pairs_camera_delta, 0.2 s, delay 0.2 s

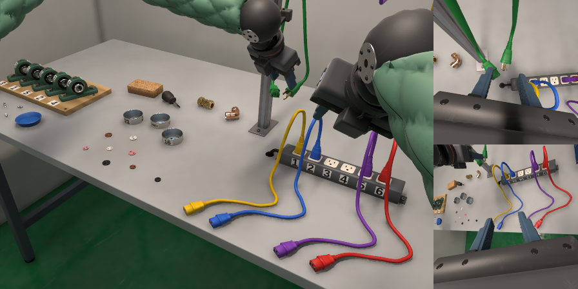R 176 -36 559, -1 21 98, 89 45 -9, 46. L 161 -158 937, 37 43 82, 67 50 -56, 46. Camera 606, 1 -83 -56

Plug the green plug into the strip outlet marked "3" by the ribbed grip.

R: position x=+0 y=+0 z=+0 | L: position x=+7 y=+8 z=+15 rotation rx=+0.0 ry=+0.3 rz=+0.0 grip=-8
